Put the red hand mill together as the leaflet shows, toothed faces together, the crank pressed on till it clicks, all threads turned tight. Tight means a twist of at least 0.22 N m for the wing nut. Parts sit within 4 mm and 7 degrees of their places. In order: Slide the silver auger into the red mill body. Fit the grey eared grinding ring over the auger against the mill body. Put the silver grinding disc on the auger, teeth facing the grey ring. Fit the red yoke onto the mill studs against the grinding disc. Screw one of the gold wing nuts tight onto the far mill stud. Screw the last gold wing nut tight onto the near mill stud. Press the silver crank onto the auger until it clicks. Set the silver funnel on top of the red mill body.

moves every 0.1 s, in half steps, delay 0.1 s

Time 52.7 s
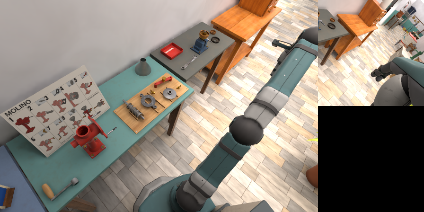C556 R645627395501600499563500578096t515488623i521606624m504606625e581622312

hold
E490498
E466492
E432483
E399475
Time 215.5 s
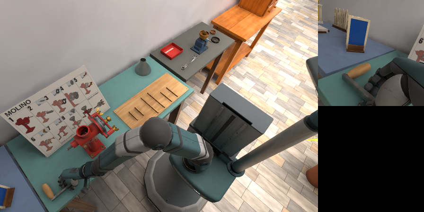C556 R413734287469585457408485537020t516529624i521564625m504563625e510625309

Ri500495500m500495500
Rt500504500i500499500m500495500
Rt499504500m500495500
Rt499504500m500495500
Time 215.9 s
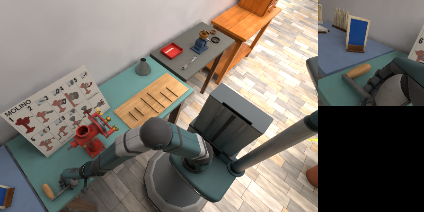C556 R413734287469585457408485538011t516533624i521561626m504557626e510625309

Rt500499500m500494500
Rt500505499i500495499m500498499
Rt501514495i500490497m500496497
Rt502523491i499485495m500495496
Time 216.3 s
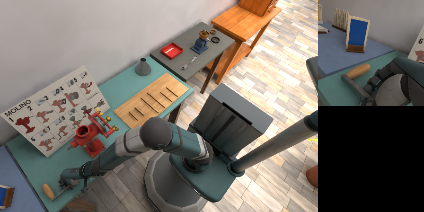C556 R413733287469585457408485537008t515534625i521560625m504554626e510625309

Rt502523490i499486494m500494496
Rt502519493i499487495
Rt501513496i500490497m501495498
Ri500491497
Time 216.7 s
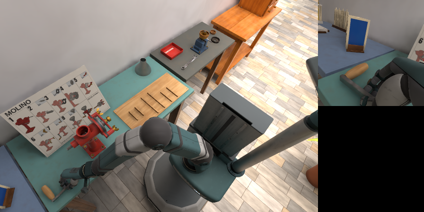C556 R413734287469585457409485538005t515536624i521559625m504554625e510625309

R500500498t501514495
hold
hold
R500498498
R500490498
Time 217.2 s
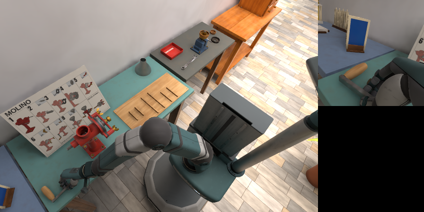C556 R413734287469585457408485538005t515536624i521559625m505554625e510625309

R500480498
R502470500
R502464500
R500460500t502515495i499490496m500494497
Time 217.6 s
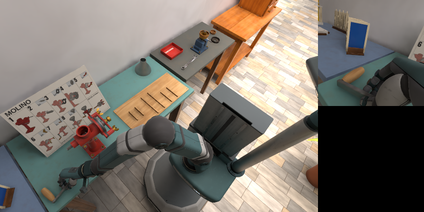C556 R413729286469585457408485537005t515536624i521559625m505554625e512623309

R500464500t502517493i499489495m500493496
R500478500t502519493i499487495
Rt502520492m500492496
hold
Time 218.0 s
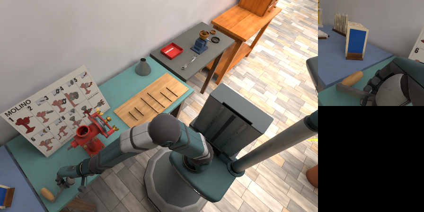C556 R413724287469585457408485537005t516537624i520559625m504554625e516620310

Ri500486494
R502498500500498502500
R506504509508494501500
R511508518518490497500
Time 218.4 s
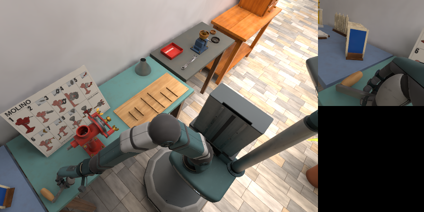C556 R413724287469585458408485537004t516537623i521558625m504554625e516620310

R514512524522488496500
R516514523522486496500
R513522518518488497500
R510532512511492496500
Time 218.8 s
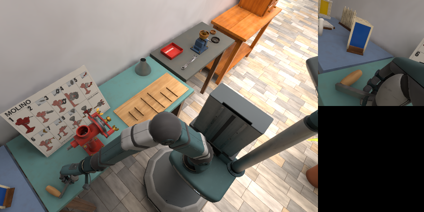C556 R416727292475592469405483526004t515537624i521558625m504554625e516620311

R505534507506496497500
R502530502i500488495
R500520500
hold
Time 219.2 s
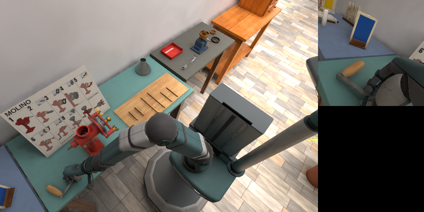C556 R417733293477593472404483523004t516537624i521557624m504554625e513622311

hold
hold
Rt501524490i498486495m501491495
R500498500t502529486i498483493m501489493
R500490500t502530485i498482492
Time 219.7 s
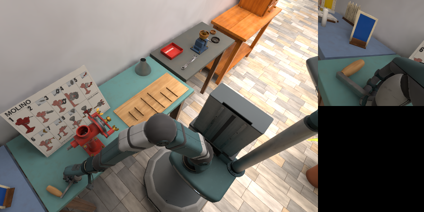C556 R417733293477593472404483523004t516537624i521557624m504554625e513622311

R500482500t502531485i499481492m501487493
R500472502
R498464502
R498462502
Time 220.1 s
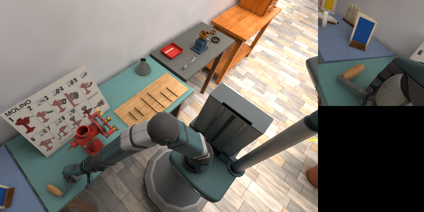C556 R417729293477593472404483523003t516537624i516557624m504553625e515621311

R500466502t501530485i504480491
R500480500
R500490500t499529486i504478490m501489494
hold
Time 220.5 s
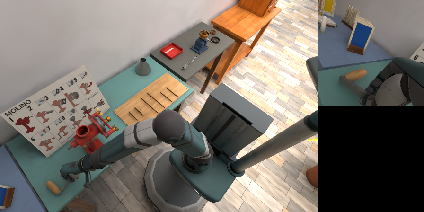C556 R417724293477593472404483523002t517538623i516558625m504553624e519618311

hold
R500492498509492503500
R500486498518484507500t498529485
R501478496524476510500
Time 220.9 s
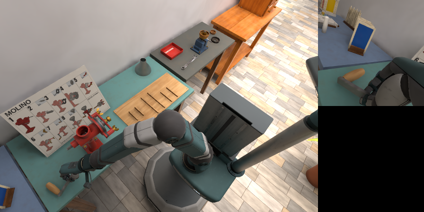C556 R417723293477594477403480516003t517538623i518558625m503553625e520617311

R501472496533472512500
R499470496539466513500
R497470496546462516500t497529486
R496472499550460517500
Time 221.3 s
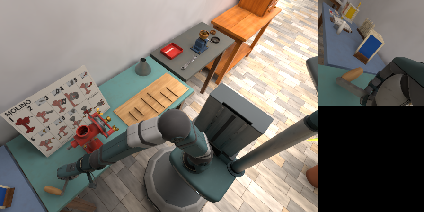C556 R417717293471596497405471486003t516538623i518558625m503554625e523615311

R496476501550460517500
R496482501550462517500i502479490m502486492
R494484501552462517500
R492484503552464517500
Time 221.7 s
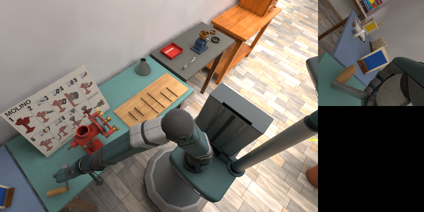C556 R415713295457587522418472450003t513538623i516557624m502555626e525614311

R493482507552466519500
R493484518550470517500
R492484526546476516500
R492486536541482513500
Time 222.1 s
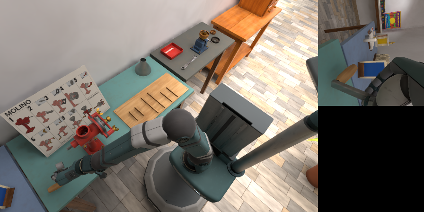C556 R413709298442572538433484428004t512538623i516556624m502555626e526614311

R493486542537486512500
R494488546532492508500
R494490544523496506500
R497492527513498504500
